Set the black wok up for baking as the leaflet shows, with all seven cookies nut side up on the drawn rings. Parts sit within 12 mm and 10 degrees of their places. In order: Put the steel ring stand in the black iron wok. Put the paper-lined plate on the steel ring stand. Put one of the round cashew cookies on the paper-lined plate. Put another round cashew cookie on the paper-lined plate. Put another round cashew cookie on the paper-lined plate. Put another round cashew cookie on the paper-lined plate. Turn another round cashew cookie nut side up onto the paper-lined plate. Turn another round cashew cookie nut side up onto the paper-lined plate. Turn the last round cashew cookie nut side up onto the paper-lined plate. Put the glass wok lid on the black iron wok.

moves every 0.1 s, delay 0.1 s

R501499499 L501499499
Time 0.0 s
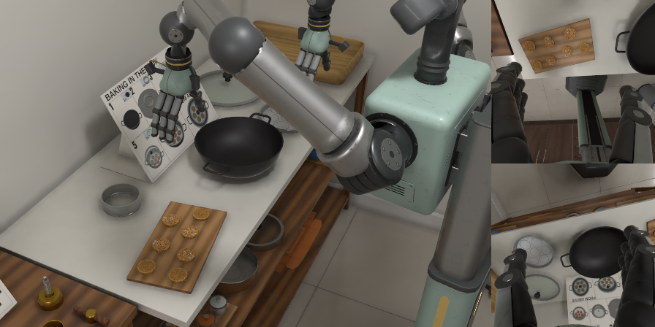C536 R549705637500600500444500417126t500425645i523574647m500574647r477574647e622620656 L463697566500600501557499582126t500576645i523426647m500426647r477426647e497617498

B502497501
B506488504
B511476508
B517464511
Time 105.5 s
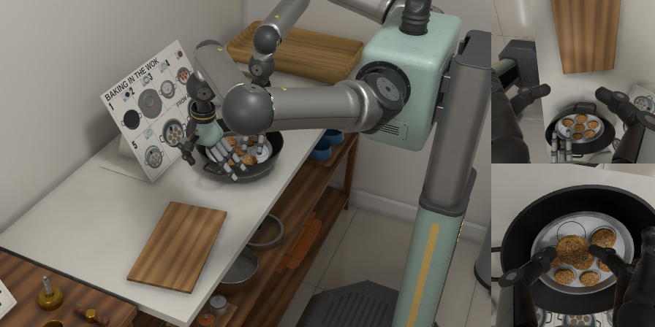C536 R512759640499600495474495404042t500469645i523591638m500528647r477591638e553659699 L475735569500600500410500544058t500538635i523400631m500463637r477399631e502652502

R502519499
R501516499
R502514500
R502510501 L502499501
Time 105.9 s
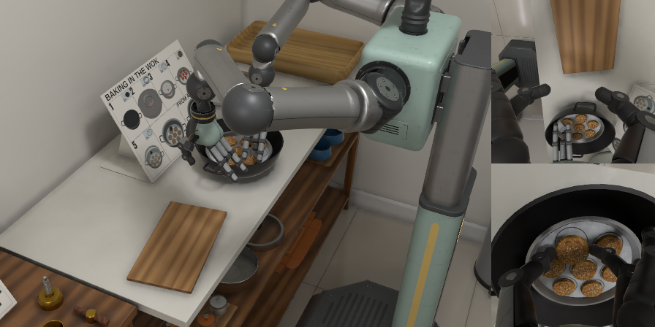C536 R512767640499600495474495404042t500469645i523591638m500528647r477591638e552664699 L475735569500600500410500544058t500538635i523400631m500463637r477399631e502652502

R502506500
R501501500
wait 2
Rt500503499m500496499
Rt500501500m500499500
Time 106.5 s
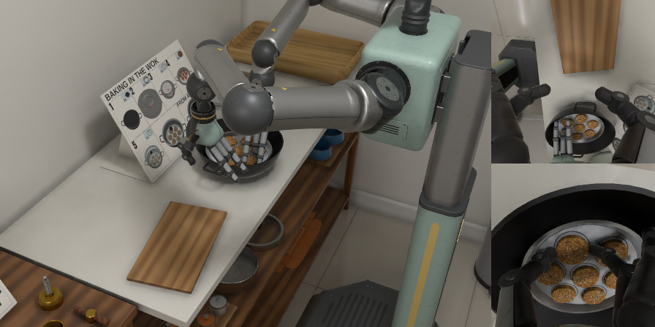C536 R512770640499600495474495404042t500469645i523591638m500529647r477591638e552666699 L475735569500600500410500544058t500538635i523400631m500463637r477399631e502652502

Rt500499500m500501500
hold
Rt500499500m500501500
Rt500498500m500501500
Rt500497500m500503500
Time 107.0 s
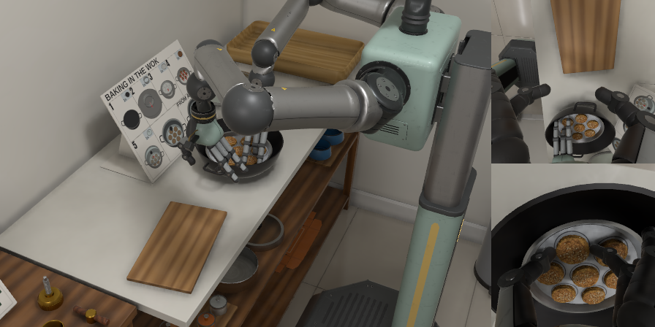C536 R512770640499600495474495404045t500467645i523591638m500530647r477591638e552666699 L475735569500600500410500544058t500538635i523400631m500463637r477399631e502652502

hold
Ri500503498m500503500r500503498
Rt500499500i500504497r500504497
R501497500i500504497r500504497
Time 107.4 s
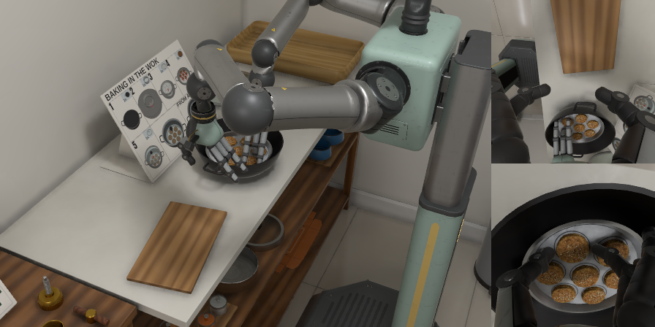C536 R512770640499600495474495404050t500465645i523592638m500533647r477592638e552666699 L475735569500600500410500544058t500538635i523400631m500463637r477399631e502652502

R501487500i500503498r500503498
R501475501i500504497r500504497
R501463505i500506496r500506496e508476506
R499456512500500501500i500505495r500505495e512471508
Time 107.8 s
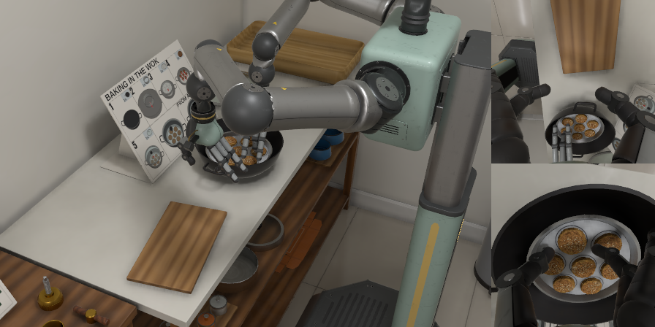C536 R512763640499600495474495404050t500465645i523597634m500533647r477597634e553663699 L475735569500600500410500544058t500538635i523400631m500463637r477399631e502652502

R496468529501501502500i500504496r500504496e516478515
R492485544502502503500i500503497r500503497
R490495552502503504500i500504496r500504496
R490499555502503504500i500504496r500504496
